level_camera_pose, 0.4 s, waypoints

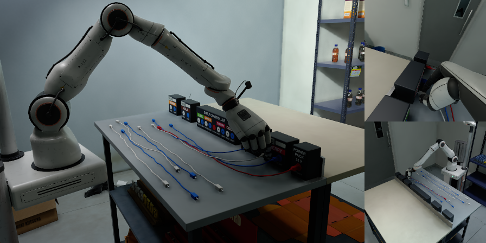R 277 441 1090, 34 92 19, 40 4 -92, 0, tips 20 53 176, 23 81 178, 10 64 89, -15 61 79, -31 59 72. Base. Camera 492, -1 28 96, 100 4 0
R569610523534592519540504408000t500500500i500500500m500500500r500500500l500500500 B500500500

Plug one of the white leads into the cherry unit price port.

R571610524534592519541504409000t504517494i503482493m500499500l501500500
